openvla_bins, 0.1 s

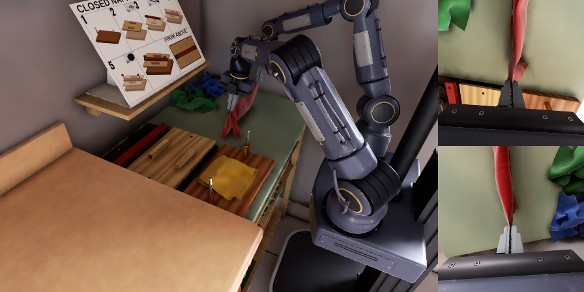R 175 -293 1266, -14 70 70, -87 -43 25, 2. L 47 -145 1071, -16 73 66, 87 42 -26, 2. Base. Camera 680, 1 -79 -61

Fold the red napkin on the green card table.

137 130 129 129 127 129 0 137 130 129 129 127 129 1 128 128 128
